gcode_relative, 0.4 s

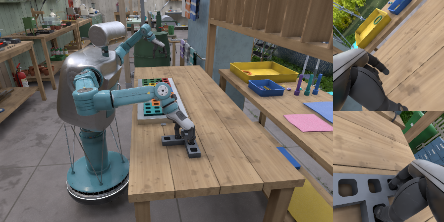R 621 -499 865, 0 0 -100, 84 -55 0, 20, tips 15 22 124, 15 71 125, 6 43 74. L 418 459 990, 0 0 -100, -98 -18 0, 50, tips 15 -2 125, 15 -91 126, 6 -44 74. Base. Camera 617 -1266 1380, -8 89 -44, 100 9 -1

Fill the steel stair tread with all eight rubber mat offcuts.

T1 G91 G1 X0.2 Y-0.2 Z1.9 A0.0 B0.0 C0.0 S2.8
T1 M100 (thumb) 0.7 8.5 -1.0
T1 M100 (index) 1.4 -10.4 -1.8
T1 M100 (middle) 0.1 0.0 -4.4
T2 G91 G1 X0.0 Y0.0 Z0.0 A0.0 B0.0 C0.0 S50.0
